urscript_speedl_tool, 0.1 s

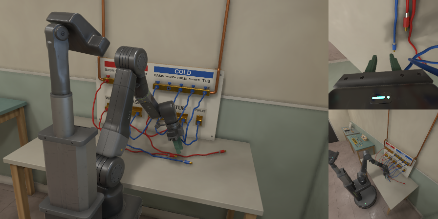R 120 625 1147, 34 94 -11, 32 0 95, 36. Base. Camera 1531, 2 34 94, 100 -6 0

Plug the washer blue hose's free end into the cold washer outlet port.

speedl(in_tool([0.010, 0.112, 0.038, 0.01, -0.05, 0.01]), a=5)
rq_move(170)
set_base([0.000, 0.000, 0.00])
